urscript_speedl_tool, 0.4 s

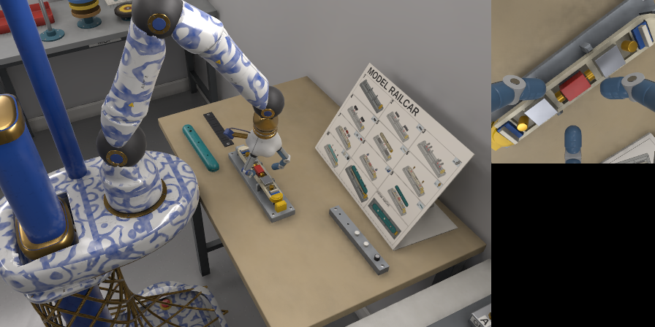R 12 868 950, -7 97 22, 64 -12 76, 57, tips 0 -36 138, 32 18 138, -31 18 138. Base. Camera 950, -2 67 74, 100 3 0

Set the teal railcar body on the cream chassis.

speedl(in_tool([0.096, 0.010, -0.036, 0.04, -0.05, -0.93]), a=5)
rq_move(153)
set_thumb([0.000, 0.000, 0.000])
set_index([0.000, 0.000, 0.000])
set_middle([0.000, 0.000, 0.000])
set_base([0.000, 0.000, 0.000])
